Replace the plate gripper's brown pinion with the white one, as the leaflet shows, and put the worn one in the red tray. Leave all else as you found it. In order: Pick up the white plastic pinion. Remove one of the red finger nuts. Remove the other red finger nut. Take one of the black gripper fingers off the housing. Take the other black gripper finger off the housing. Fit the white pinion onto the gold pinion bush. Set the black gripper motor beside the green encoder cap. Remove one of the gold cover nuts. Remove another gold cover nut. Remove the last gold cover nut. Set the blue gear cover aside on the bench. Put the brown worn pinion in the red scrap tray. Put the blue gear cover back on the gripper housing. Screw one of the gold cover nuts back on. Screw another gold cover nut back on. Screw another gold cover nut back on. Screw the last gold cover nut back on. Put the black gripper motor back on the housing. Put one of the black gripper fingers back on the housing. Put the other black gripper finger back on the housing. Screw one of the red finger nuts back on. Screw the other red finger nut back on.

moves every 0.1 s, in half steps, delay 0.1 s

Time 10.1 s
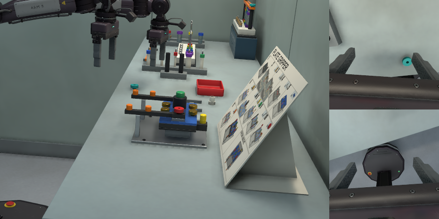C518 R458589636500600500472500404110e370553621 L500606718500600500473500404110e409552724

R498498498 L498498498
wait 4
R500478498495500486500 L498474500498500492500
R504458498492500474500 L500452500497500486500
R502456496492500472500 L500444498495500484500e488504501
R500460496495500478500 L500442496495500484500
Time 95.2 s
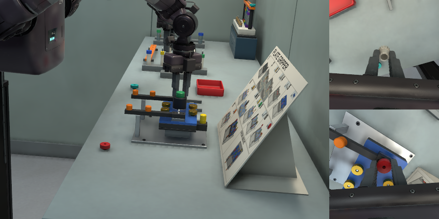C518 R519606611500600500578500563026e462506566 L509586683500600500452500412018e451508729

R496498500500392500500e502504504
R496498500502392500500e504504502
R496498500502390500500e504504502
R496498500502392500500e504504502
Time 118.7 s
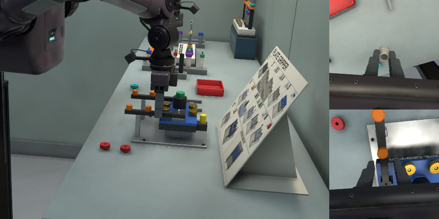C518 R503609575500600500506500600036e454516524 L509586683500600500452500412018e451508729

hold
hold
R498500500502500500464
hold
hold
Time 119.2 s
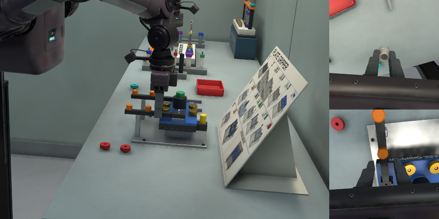C518 R503609575500600500506500600036e454516524 L509586683500600500452500412018e451508729

hold
hold
hold
hold
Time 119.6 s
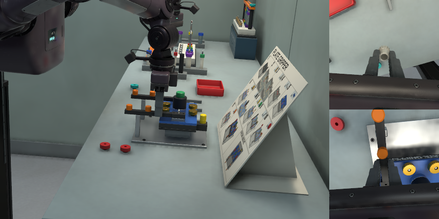C518 R503609575500600501506499600013e454516524 L509586683500600500452500412018e451508729

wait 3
R496496500
R496486500
R498472498
R498456496
R501448488
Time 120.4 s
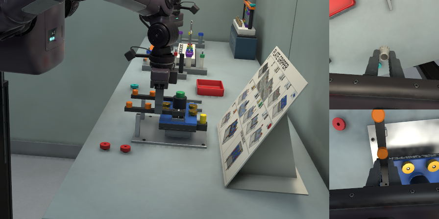C518 R503607575500600501506499600013e453515524 L509586683500600500452500412018e451508729

R511458459
R522476425e479490484
R527492406
R529502402
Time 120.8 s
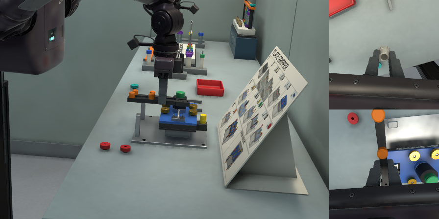C518 R506598567500600501506499600013e448511521 L509586683500600500452500412018e451508729

R529514404
R527524408
R524542416
R521558427
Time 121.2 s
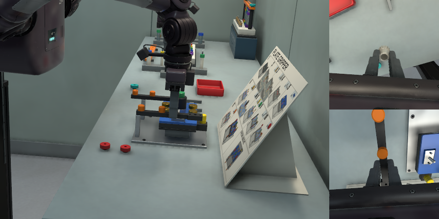C518 R513601545500600501506499600013e446514516 L509586682500600500452500412018e451508729

R516574445
R511580463
R503574480e518548495
R501560492e514546495
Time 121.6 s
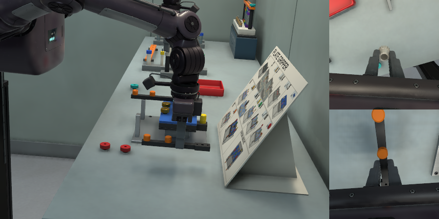C518 R517617533499600501506499600013e449522514 L509586682500600500452500412018e451508729

R498542500e512540497
R496526502
R496512500
hold
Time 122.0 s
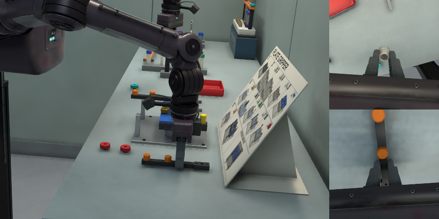C518 R517628532500600501506499600013e450530513 L509586682500600500452500412018e451508729

hold
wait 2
R498500502500500500523
hold
hold
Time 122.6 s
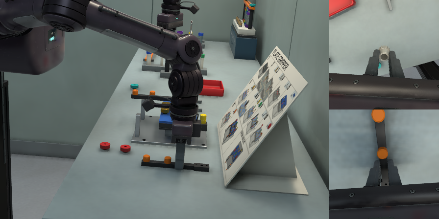C518 R517628532500600500506500600013e450530513 L509586682500600500452500412018e451508729

hold
hold
hold
hold
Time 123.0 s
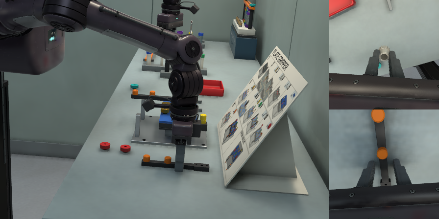C518 R518628532500600500506500600036e450530513 L509586682500600500452500412018e451508729

hold
R498482498
R498456498
R496430506
R495412518
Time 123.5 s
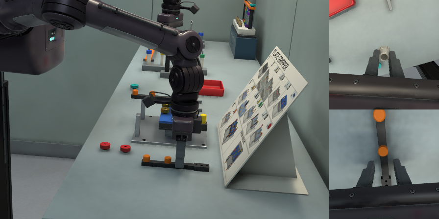C518 R518624531500600501506499600036e450528513 L509586682500600500452500412018e451508729

R493410536
R490418557e502454524
R486434577e508452533
R485448589e511454541
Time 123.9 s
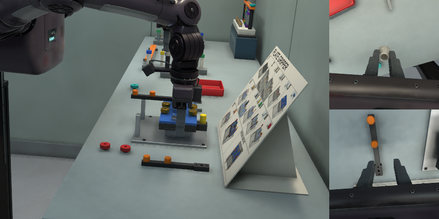C518 R516605539500600501506499600036e447519514 L509586682500600500452500412018e451508729

R485462597e515460545
R483470599e519472544
R482478601e520472550
R482486601e522476554
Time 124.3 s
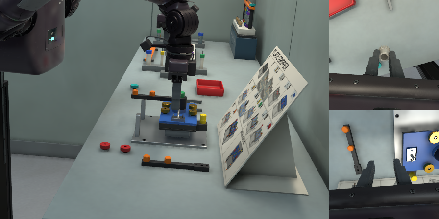C518 R513596560500600500506500600036e449510523 L509586683500600500452500412018e451508729

R482490603
R482494603
R484498603
R484500603e529498564
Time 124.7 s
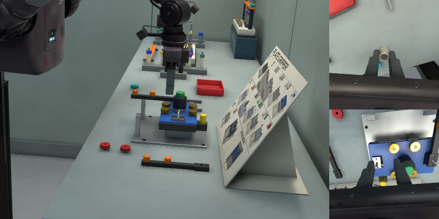C518 R509594583500600500506500600036e454507534 L509586683500600500452500412018e451508729

R482508601e523490572
R483520597e523498572
R486536575
R491556543
